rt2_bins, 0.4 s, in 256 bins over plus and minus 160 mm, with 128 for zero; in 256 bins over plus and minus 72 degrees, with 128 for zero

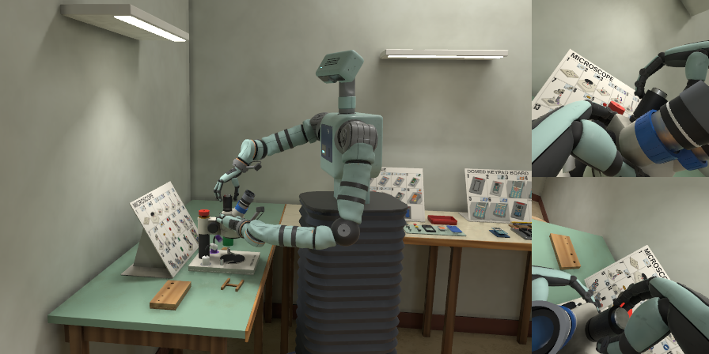R 453 28 260, 0 -1 -100, 97 25 -1, 43, tips 12 11 105, 20 66 105, 5 66 106. L 436 56 189, -7 -99 -13, -99 9 -13, 72, tips 13 3 105, 20 -83 106, 5 -80 106. Base. Camera 461 1665 631, -9 -98 -17, -100 9 2

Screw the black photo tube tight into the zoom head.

0 129 129 128 128 129 207 123 128 129 128 128 128 128 128 128 128 128 128 128 128 128 128 75 128 128 128 128 128 128 128 128 128 128 128 128
